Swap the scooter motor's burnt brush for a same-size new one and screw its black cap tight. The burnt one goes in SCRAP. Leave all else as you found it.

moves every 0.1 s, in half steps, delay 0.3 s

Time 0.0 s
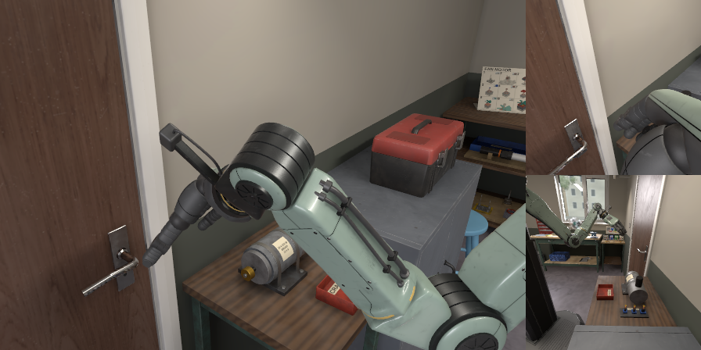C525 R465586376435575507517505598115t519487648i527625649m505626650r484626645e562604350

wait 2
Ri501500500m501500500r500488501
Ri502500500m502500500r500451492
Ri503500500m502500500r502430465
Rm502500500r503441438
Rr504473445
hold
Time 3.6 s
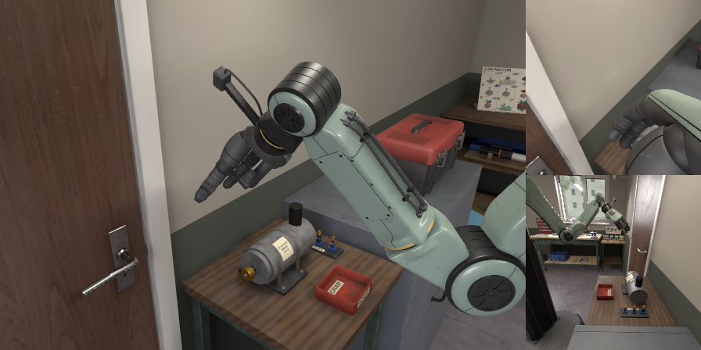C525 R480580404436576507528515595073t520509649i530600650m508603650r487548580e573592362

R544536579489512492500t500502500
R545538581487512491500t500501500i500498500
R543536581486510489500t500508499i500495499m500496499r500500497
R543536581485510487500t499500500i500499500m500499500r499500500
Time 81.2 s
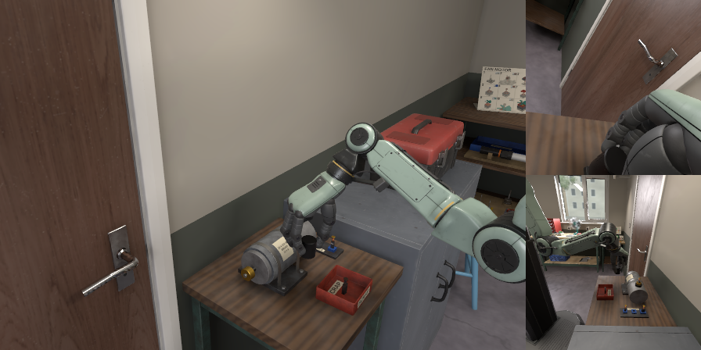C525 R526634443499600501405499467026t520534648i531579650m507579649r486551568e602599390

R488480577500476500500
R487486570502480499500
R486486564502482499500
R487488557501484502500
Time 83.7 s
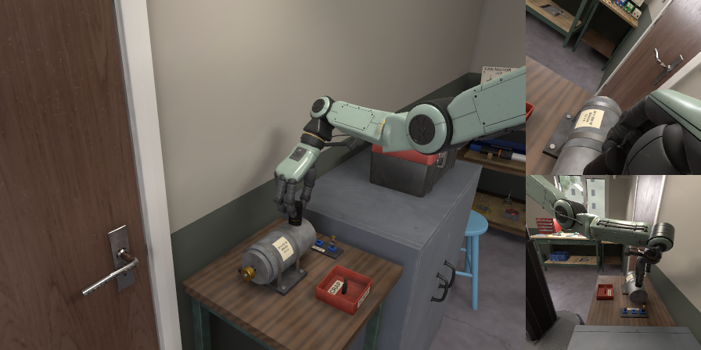C525 R522634481500600500426500433026t520535648i530579650m507579650r486551568e583562432

R502502499500544500500
R502502499500550500500
R500502500500556500500
R500502500500564500500
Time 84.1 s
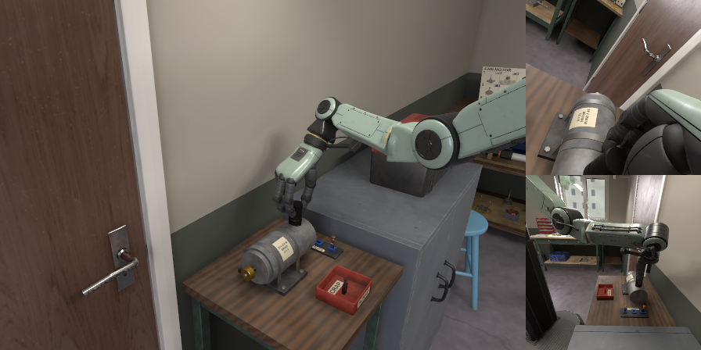C525 R522634480500600500416500446026t518535648i531579650m507579650r486551568e586568428

R502502499500570500500
R500502500501572502500
R500502500501572502500
R500502500502570499500
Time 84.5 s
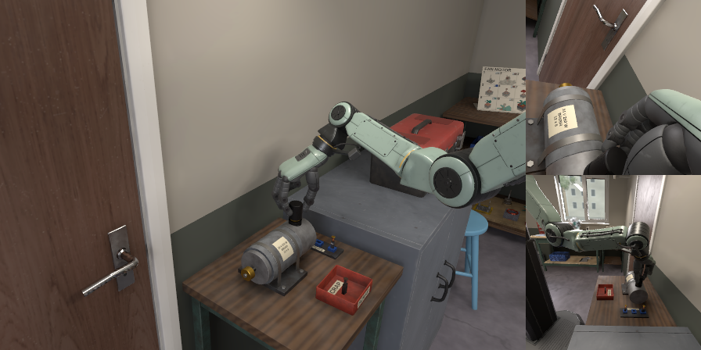C525 R522634480500600499401500488026t518535648i531579650m507579650r486551568e592582416

R500502500502568499500
R500502500500566500500t504525492i498486496m501488496r500501499
R500502500500562500500t503518495i498489497m501492497
R500502500502562499500t503514497i498491498m501494498
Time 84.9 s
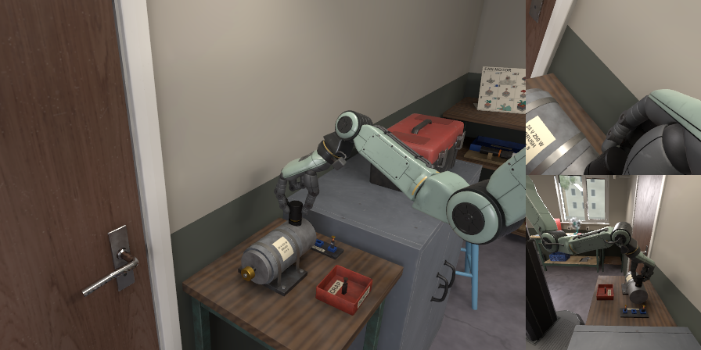C525 R522634480500600500409500541026t519535648i531579650m507579650r486551568e597592403

R500502500502562499500t502511497i499493498m500495498
R500502500500562500500t502509498m500496499
R500502500499562498500t501508498i499494498
R500502500501562497500
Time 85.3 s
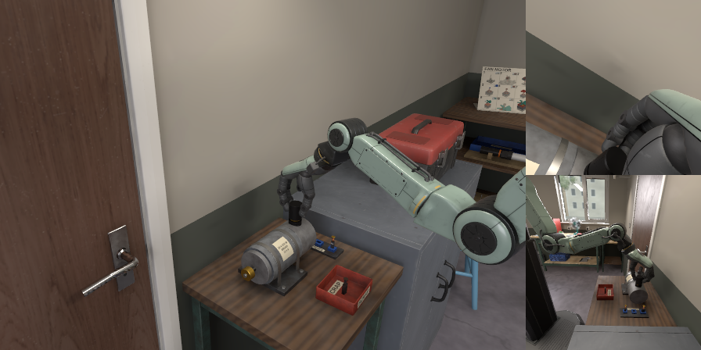C525 R522634480499600500439499579027t519534649i531579650m508580650r486552567e597596394

R500502500502564499500t501509498
R500502500500566500500t502511498i498493499
R501502502500570500500t502513497i498492498m500495498
R501502502499572498500
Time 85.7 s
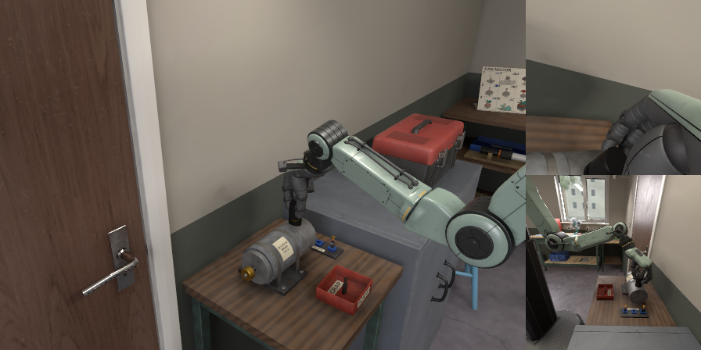C525 R521634480499600500482499598028t519533649i531579650m508580650r486552567e592595391

R500502500497574499500t501512497i499493498
R501502502498576501500
R500502500500574500500
R500502500499566498500
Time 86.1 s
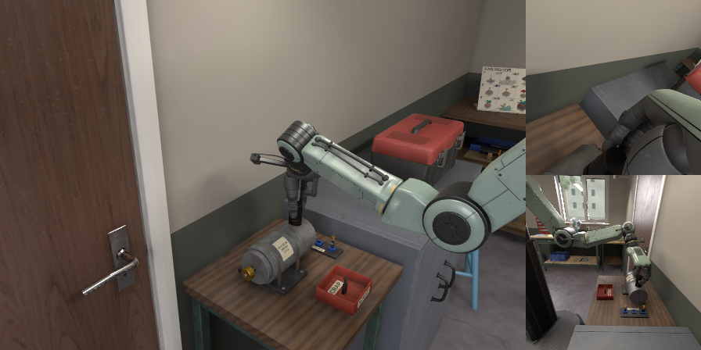C525 R521634480499600500536500593027t520533649i531579650m508579649r486552567e582590394

R500502500499558498500t502514497
R501502502497552499500t502512498
R503502501498546501500t501505499i499497499m500498499
R503502501500540500500t501500500i500501500m500500501
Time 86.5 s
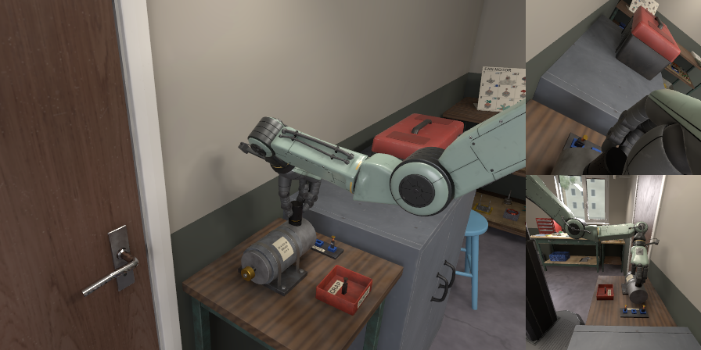C525 R521634480499600501579500562027t519533649i531579650m508579649r486552567e569577403

R500502500500526500500t500499500m500501500
R500502500500510500500i500501500m500501500
Ri500501500m500501500
R500498500498500501500t500499500i500502500m500503500
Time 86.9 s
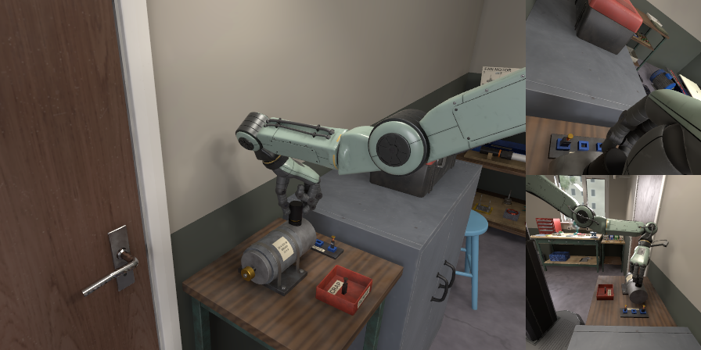C525 R521634480500600501595500532030t519531649i531579650m508580650r486552567e560563411

Rt500495499i500506500m500506500r500499502
R500500500500500500500t500494499r500497507
R500500500501492502500i500504500r500497508
R501498502498480505500t500499500r500497508
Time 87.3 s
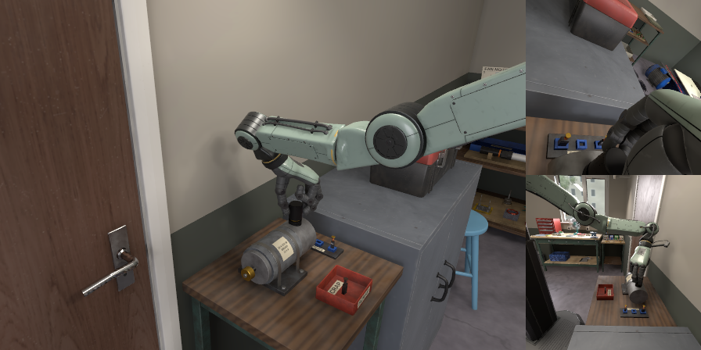C525 R521634480499600500595501530033t519529649i531581650m508582650r486552567e559560413

R503496501496474506500m500501500r500499506
R503496501496468506500r500500504
R502500499496454506500
R502500499496444506500r500500501
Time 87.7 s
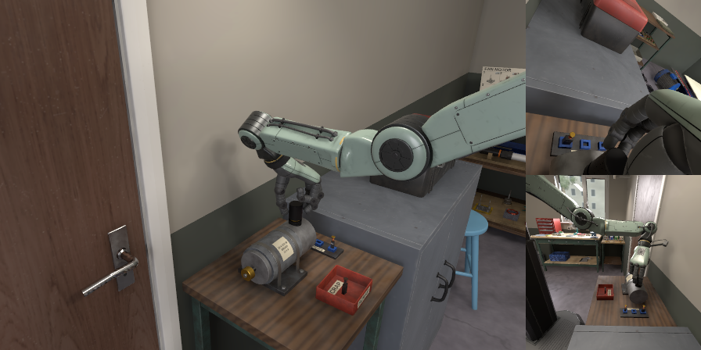C525 R521634480497600499592503539043t519525648i531586650m508586650r487548576e561565411

R501500502494440507500r500500501
R502500504493434508500
R502502504492428506500
R499502503491426504500
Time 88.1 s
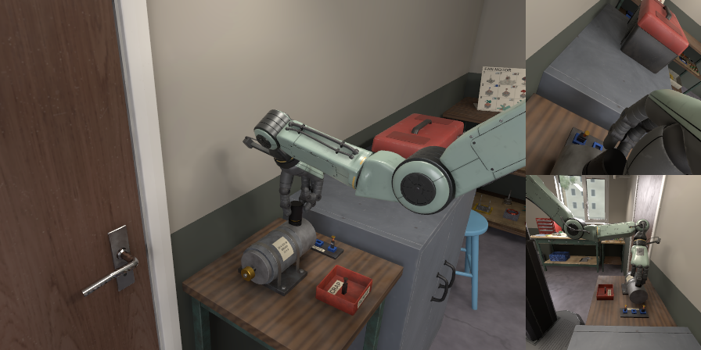C525 R521633480494600493571509570042t519525648i531586650m508587650r487548579e570578404

R499500503491426504500
R496500502490428502500
R497502504489428501500
R497500504489428501500
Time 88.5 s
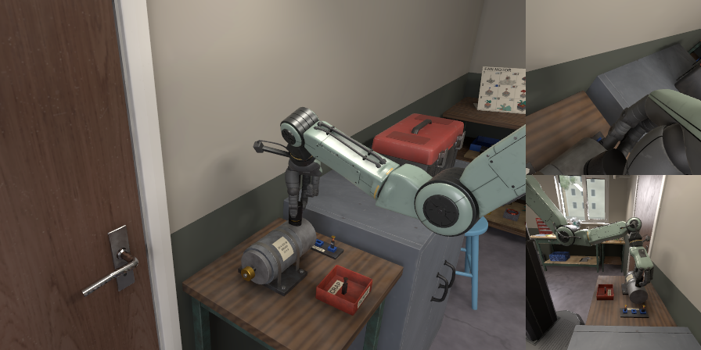C525 R522634480496599483524517596042t519525648i531586650m508587650r487549580e580586401

R496500502488428499500
R496500500489426496500
R496500500491426495500
R496500500493428494500
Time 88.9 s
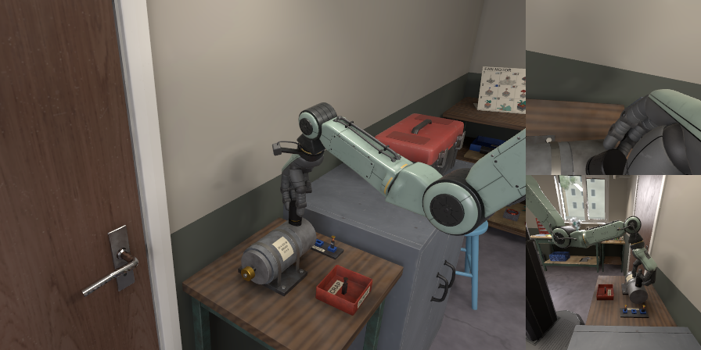C525 R521634480508597476469525592042t519525648i531586650m508587650r487549580e585587403

R496502497495428494500
R496500497496424497500
R498498496499424498500
R500500496500424500500
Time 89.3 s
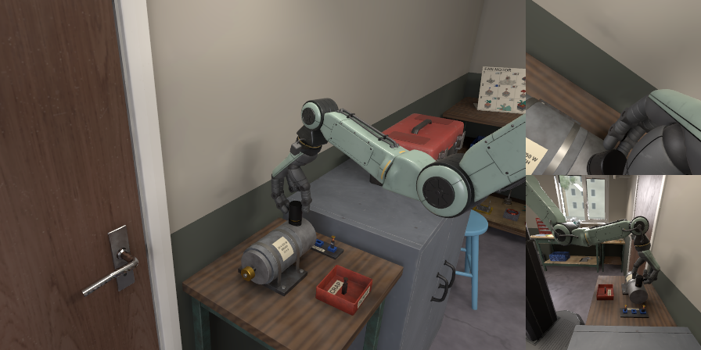C525 R521634481526595480426533559042t519525648i531586650m508587650r487549580e584583410

R499500494500424500500
R502500495500424500500
R502500495500422500500
R502500495500420500500
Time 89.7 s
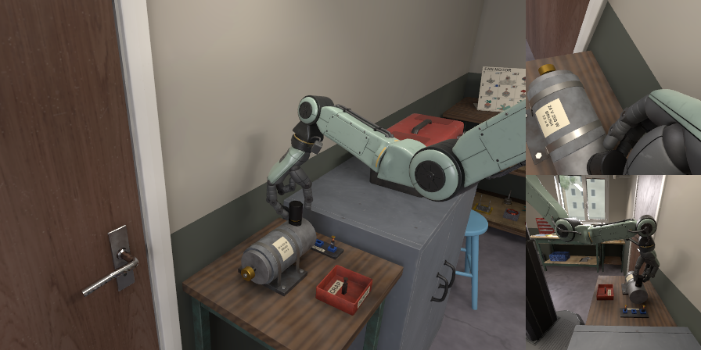C525 R521634480534594498406534508042t519525648i531586650m508587650r487549580e582578415

R502498495500420500500
R503498496500420500500
R505500497499420498500
R505500497499422498500
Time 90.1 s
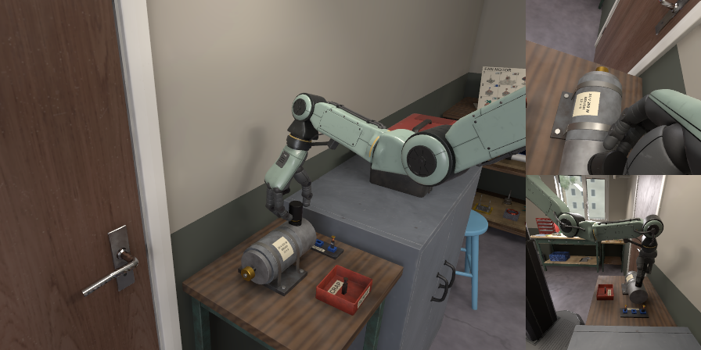C525 R521634480529594518419534453042t519525648i531586650m508587650r487549580e579572419

R504500498500422500500
R504500498500420500500
R505498497500420500500
R506500499499422498500m500499500
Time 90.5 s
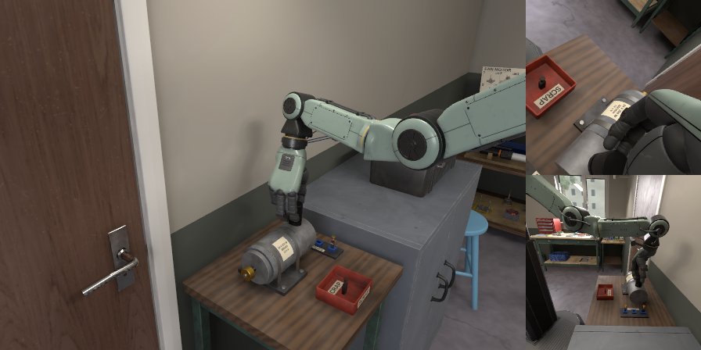C525 R521634480514594532461534414042t519525648i531586650m508587650r487549580e574566423

R504500500501434497500t500504500i500496500m500496500
R503498501502450499500m500495500
R503500501500470500500t500504500i500496500m500495500
R500500500t500499500i500496500m500495500
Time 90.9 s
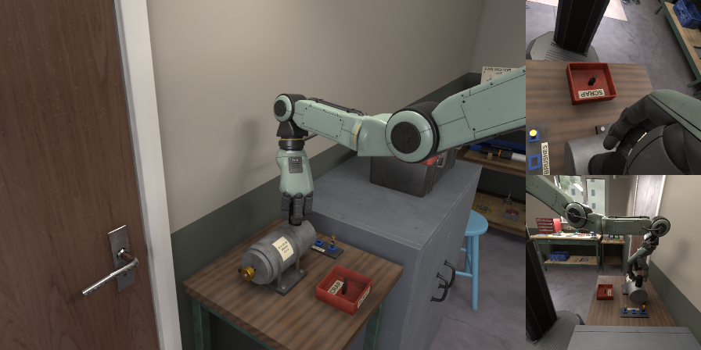C525 R522634480493594534517534408042t519525648i531586650m508586650r487549580e571562423

Rt500498500i500496500m500501500
Rt500503500i499500500m500499500
Rt501516497i499495499m499493498r500500498
R498500501500514500500t502524494i498491497m499488496r500500496
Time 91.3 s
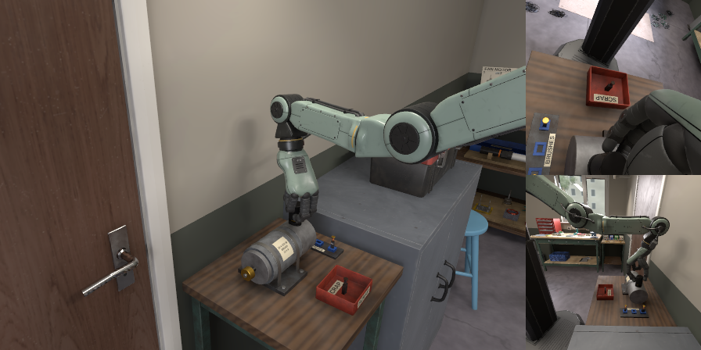C525 R522634480487594532534534412035t519527648i531580650m508582650r487549580e570562422

R497500499500534500500t502523494i499489497
R497500499500556500500m500487495r500500496
R496500500501572502500m500488495r500500497
R494500501503580501500t502525493i498490497m500486495r500500497
R495498503503582501500t503528491i498488496m499485494r500501497
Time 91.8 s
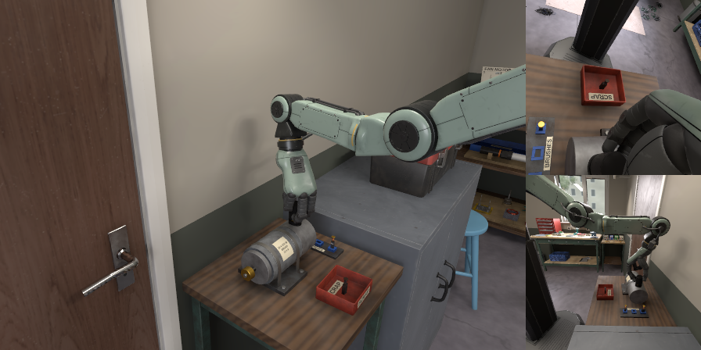C525 R522634480492594533523534409031t520530648i530579649m508582650r487549576e570561423

R495498503503580501500t503529491m499484494r500501497
R495500504503580501500r500501497
R495500504503582501500r500501497
R498500505502582499500t502525493i499489497m500485495r500501497
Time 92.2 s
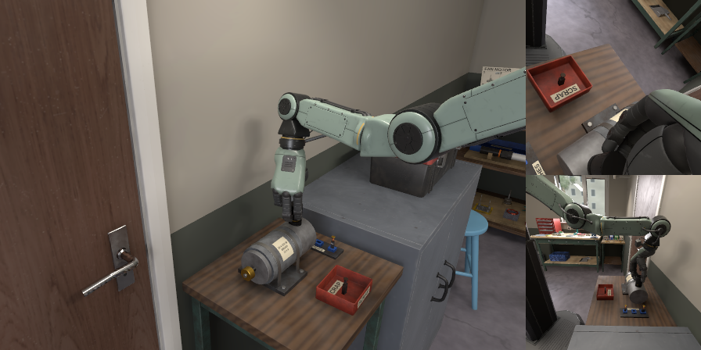C525 R521634480512594532468534411031t519531648i530579649m508582650r487549572e573564423

R498500505502580499500r500501498
R498500505502578499500t502519495i499492498m500488496r500502498
R501500506502578499500t502521494i498491498m499487495
R501500506501578497500t501517496i498493498m499489496
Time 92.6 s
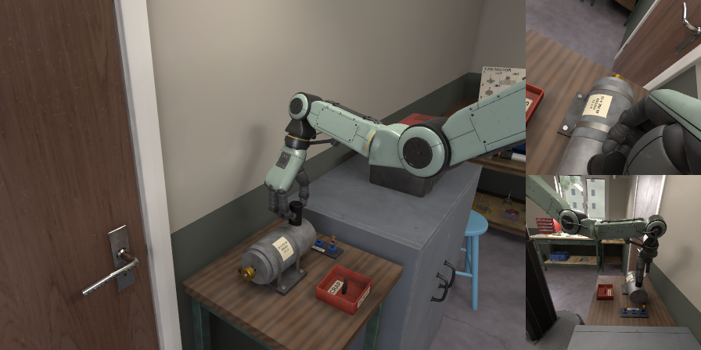C525 R521634480528594518422533447031t519531648i531579649m508582650r486550569e578570421

R501500506501576497500t501519495i498491498m499488496
R503500505501576497500t502522494i499489497m500486495
R503500505501578497500t502521494i499490497m500487495
R504500505501576497500t501518496i499492498m500488496
